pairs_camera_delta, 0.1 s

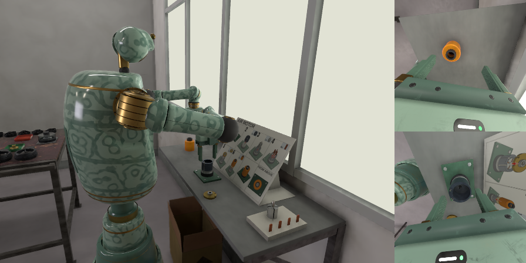R 50 126 1155, 0 96 28, 89 -12 43, 68. L -21 -37 1516, -1 96 27, 100 -2 8, 110. Base. Camera 1404, 1 -96 -28

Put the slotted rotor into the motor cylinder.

R: position x=+16 y=-18 z=-31 rotation rx=-0.1 ry=-2.2 rz=-0.3 grip=-32 | L: position x=+0 y=+0 z=+0 | base forward=+0 left=+0 turn_left=+0.0
